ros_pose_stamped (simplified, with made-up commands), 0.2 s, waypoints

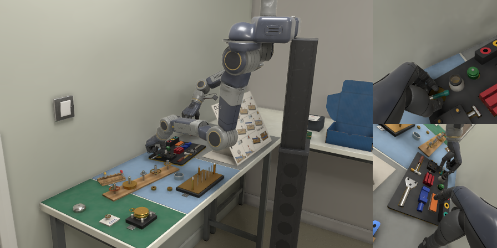R 426 -282 89, 0 0 -100, 29 96 0, 95, tips 15 -8 124, 24 102 125, 6 102 125, -10 40 66, -21 39 59. L 507 -32 22, -5 -27 -96, -98 20 0, 6, tips 15 -32 124, 16 -63 126, 7 -43 74, -10 -41 66, -21 -39 59. Base. Camera -159 1393 666, 33 -90 -30, -94 -35 2
right_pose: {position: {x: 0.4258, y: -0.2822, z: 0.0890}, orientation: {x: 0.146, y: 0.989, z: 0.000, w: 0.002}}
right_gripper: {position: 0.0953}
right_thumb: {thumb_x: 0.0146, thumb_y: -0.0082, thumb_z: 0.1242}
right_index: {index_x: 0.0238, index_y: 0.1020, index_z: 0.1253}
right_middle: {middle_x: 0.0063, middle_y: 0.1022, middle_z: 0.1253}
right_ring: {ring_x: -0.0100, ring_y: 0.0400, ring_z: 0.0659}
right_little: {little_x: -0.0212, little_y: 0.0387, little_z: 0.0594}
left_pose: {position: {x: 0.5067, y: -0.0316, z: 0.0218}, orientation: {x: 0.625, y: -0.768, z: 0.089, w: 0.107}}
left_gripper: {position: 0.0063}
left_thumb: {thumb_x: 0.0148, thumb_y: -0.0320, thumb_z: 0.1242}
left_index: {index_x: 0.0156, index_y: -0.0630, index_z: 0.1257}
left_middle: {middle_x: 0.0065, middle_y: -0.0435, middle_z: 0.0742}
left_ring: {ring_x: -0.0100, ring_y: -0.0405, ring_z: 0.0659}
left_little: {little_x: -0.0213, little_y: -0.0395, little_z: 0.0592}
base: {forward: 0.0000, left: 0.0000, turn_left: 0.000}

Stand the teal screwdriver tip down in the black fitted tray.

right_pose: {position: {x: 0.4253, y: -0.2825, z: 0.0888}, orientation: {x: 0.140, y: 0.990, z: -0.002, w: 0.001}}
right_thumb: {thumb_x: 0.0147, thumb_y: -0.0083, thumb_z: 0.1244}
right_index: {index_x: 0.0237, index_y: 0.1017, index_z: 0.1254}
right_middle: {middle_x: 0.0063, middle_y: 0.1015, middle_z: 0.1253}
right_ring: {ring_x: -0.0101, ring_y: 0.0407, ring_z: 0.0650}
right_little: {little_x: -0.0209, little_y: 0.0388, little_z: 0.0594}
left_pose: {position: {x: 0.5062, y: -0.0317, z: 0.0228}, orientation: {x: 0.623, y: -0.778, z: 0.049, w: 0.064}}
left_gripper: {position: 0.0099}
left_thumb: {thumb_x: 0.0149, thumb_y: -0.0289, thumb_z: 0.1249}
left_index: {index_x: 0.0155, index_y: -0.0628, index_z: 0.1257}
left_middle: {middle_x: 0.0065, middle_y: -0.0437, middle_z: 0.0737}
left_ring: {ring_x: -0.0100, ring_y: -0.0406, ring_z: 0.0649}
left_little: {little_x: -0.0218, little_y: -0.0395, little_z: 0.0592}
base: {forward: -0.0001, left: 0.0005, turn_left: 0.000}
